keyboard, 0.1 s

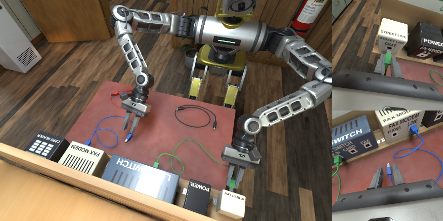R -177 640 362, -36 65 -67, -88 0 47, 27. L 203 648 146, -24 65 -73, -95 0 31, 17. Base. Camera 702, -3 82 57, 100 4 0

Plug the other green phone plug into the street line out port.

L> x17
